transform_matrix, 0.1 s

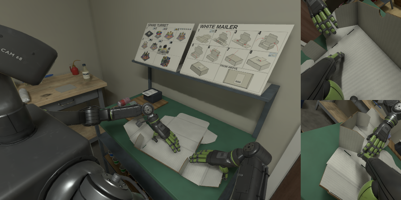R 485 -349 903, 6 4 -100, 3 100 4, 96, tips 17 17 107, 26 140 100, 4 149 106, -17 142 101, -37 122 87. L 527 -65 877, 2 5 -100, 1 100 5, 96, tips 16 -18 106, 26 -140 100, 4 -151 103, -17 -142 101, -37 -121 87. Base. Camera -3 -370 1501, 72 50 -48, 57 -82 -1
right matrix: -0.998 0.026 0.058 0.485 0.029 0.999 0.038 -0.349 -0.057 0.040 -0.998 0.903; gripper: 0.096; thumb: 0.017 0.017 0.107; index: 0.026 0.140 0.100; middle: 0.004 0.149 0.106; ring: -0.017 0.142 0.101; little: -0.037 0.122 0.087
left matrix: -1.000 0.008 0.020 0.527 0.009 0.999 0.050 -0.065 -0.020 0.050 -0.999 0.877; gripper: 0.096; thumb: 0.016 -0.018 0.106; index: 0.026 -0.140 0.100; middle: 0.004 -0.151 0.103; ring: -0.017 -0.142 0.101; little: -0.037 -0.121 0.087
base: 0.000 0.000 0.000

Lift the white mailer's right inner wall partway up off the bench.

right matrix: -0.998 0.034 0.061 0.488 0.027 0.993 -0.116 -0.342 -0.064 -0.114 -0.991 0.920; thumb: 0.016 0.018 0.106; index: 0.027 0.140 0.100; middle: 0.005 0.149 0.106
left matrix: -1.000 0.005 0.002 0.525 0.005 0.997 0.080 -0.062 -0.002 0.080 -0.997 0.858; thumb: 0.016 -0.018 0.107; middle: 0.002 -0.141 0.112; ring: -0.017 -0.141 0.101
